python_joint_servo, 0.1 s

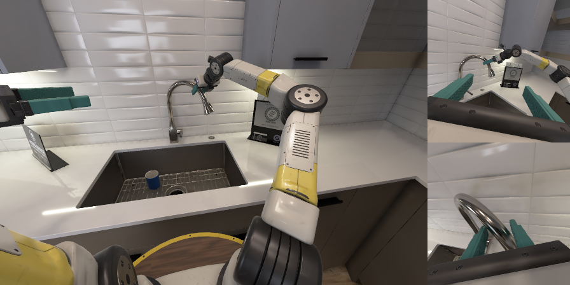R joints 38 54 90 75 98 -49 22, 849 -105 1256, 79 30 -53, 35 -94 0, 49. L joints 18 -15 -31 123 70 90 60, 417 247 1339, 65 -76 -7, -76 -65 -6, 110. Camera -46 -17 1429, 86 -17 -48, -19 -98 0
right.servo_j([0.670, 0.949, 1.567, 1.302, 1.718, -0.860, 0.382])
right.gripper.move(0.049)
left.servo_j([0.312, -0.260, -0.543, 2.142, 1.228, 1.569, 1.055])
left.gripper.move(0.110)

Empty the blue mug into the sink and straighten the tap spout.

right.servo_j([0.665, 0.943, 1.547, 1.326, 1.688, -0.838, 0.428])
right.gripper.move(0.042)
left.servo_j([0.312, -0.259, -0.544, 2.142, 1.228, 1.571, 1.055])
